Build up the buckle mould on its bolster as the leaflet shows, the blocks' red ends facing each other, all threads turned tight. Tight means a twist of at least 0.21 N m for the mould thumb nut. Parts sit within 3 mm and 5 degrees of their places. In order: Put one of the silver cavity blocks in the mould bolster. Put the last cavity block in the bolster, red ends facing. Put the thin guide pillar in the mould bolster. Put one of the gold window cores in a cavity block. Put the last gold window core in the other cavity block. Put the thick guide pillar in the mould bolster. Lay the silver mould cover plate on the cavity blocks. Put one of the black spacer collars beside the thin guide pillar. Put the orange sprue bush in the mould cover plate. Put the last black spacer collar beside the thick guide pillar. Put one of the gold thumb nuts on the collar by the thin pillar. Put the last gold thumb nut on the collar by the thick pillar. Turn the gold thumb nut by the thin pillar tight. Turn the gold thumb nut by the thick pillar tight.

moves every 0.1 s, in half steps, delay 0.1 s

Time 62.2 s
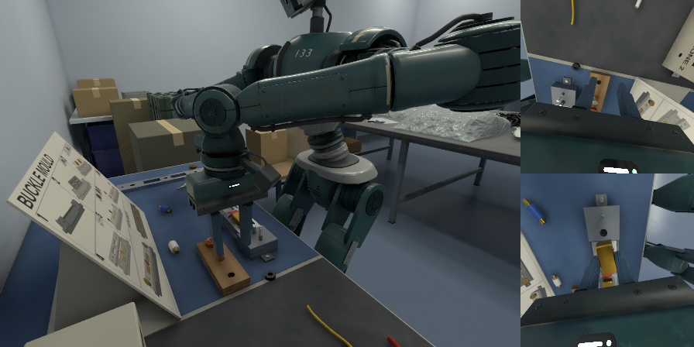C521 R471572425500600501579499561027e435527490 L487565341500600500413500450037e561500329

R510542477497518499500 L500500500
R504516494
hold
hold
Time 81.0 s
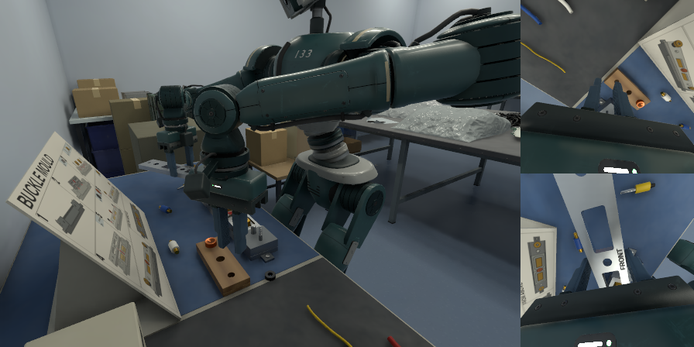C521 R441571438500600500553500585058e433525514 L487565341500600500413500550022e561498329

R555500423500536500500
R557500423499536498500
R555500423499536498500
R554500421500536500500
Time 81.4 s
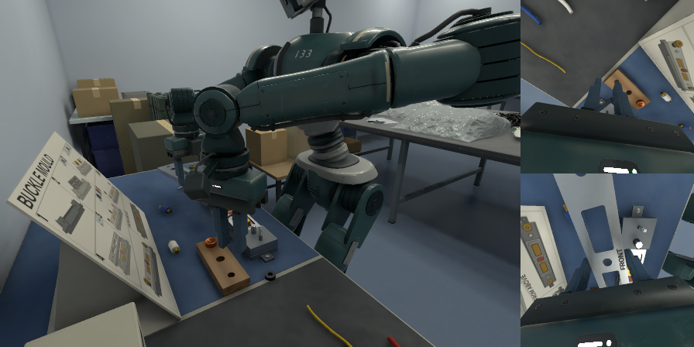C521 R453572421500600500575500566058e435528495 L487565341500600500413500550022e561498329

R552500427500534500500
R532498457498522501500
R510496487
hold
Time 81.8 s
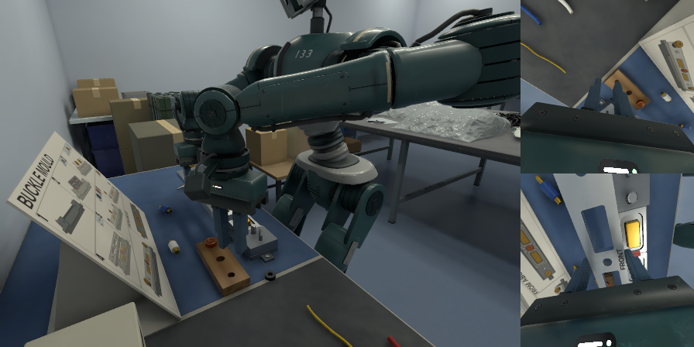C521 R462572409499600500587500549058e440531479 L487566341500600500413500550022e561498329

R498496501
R504498500
R523502499
R545508499e507502486
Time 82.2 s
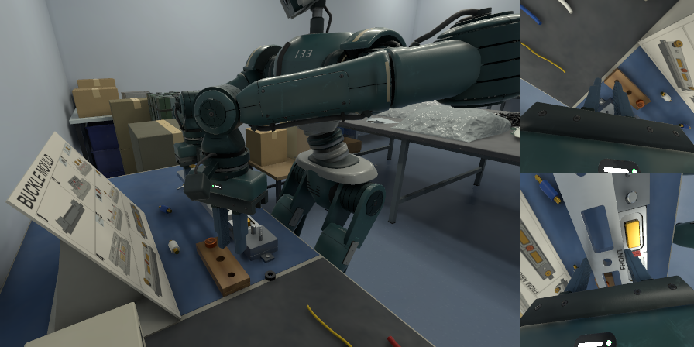C521 R462572409500600500587500550058e440531479 L487565341500600500413500550022e561498329

R558510498e505490481
R558510500e505490481
R552510500e509500481
R545510499e512508482
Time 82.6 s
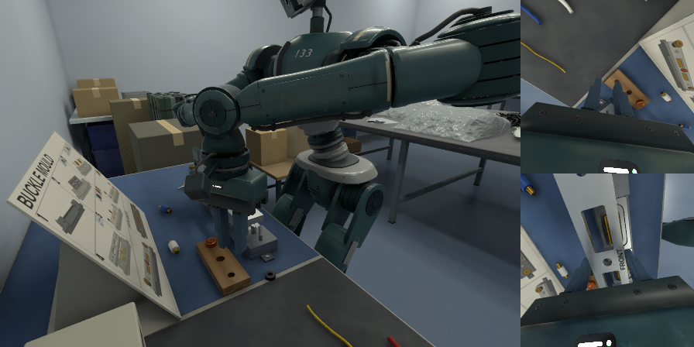C521 R474575409499600500587501550058e441530476 L487565341500600500413500550022e561498329

R528512499e509510490
R511512500e504508498
R502512499e503506501
R500512500e501504502
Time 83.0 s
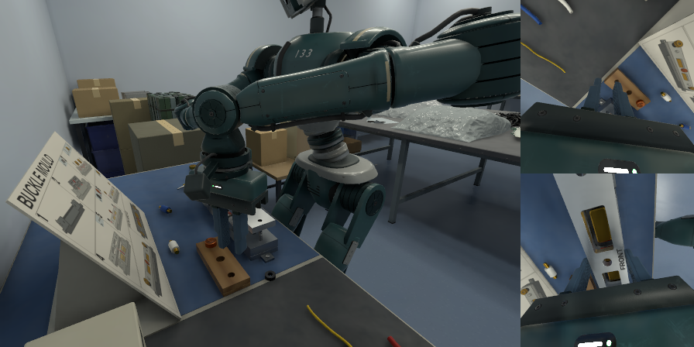C521 R479579408499600500587501550058e443532474 L487565341500600500413500550022e561498329

R500508500499500498500
hold
R500496500
hold
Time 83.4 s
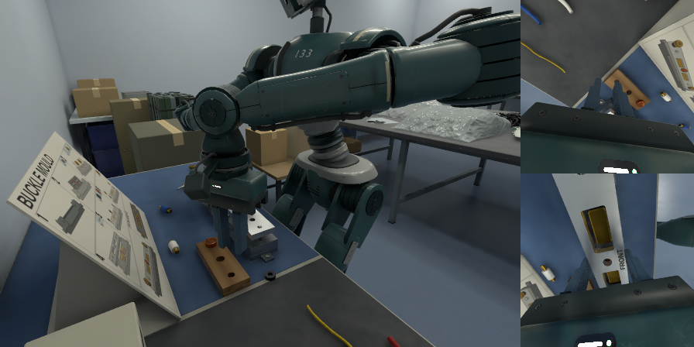C521 R479581408500600500587500550058e443533474 L487565341500600500413500550022e561498329

R500498500
R500506500
R500516500
R500520500
R500518500
